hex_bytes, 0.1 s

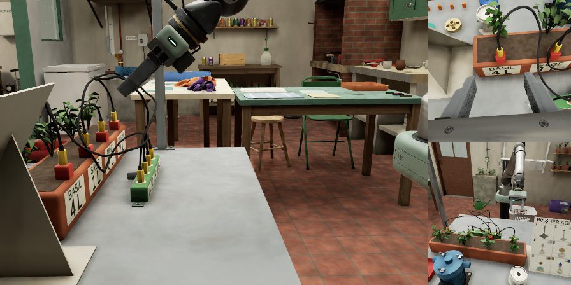R -144 66 682, -74 68 -2, -3 0 100, 60. Base. Camera 316, 0 24 97, 100 1 0

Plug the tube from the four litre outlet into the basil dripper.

done
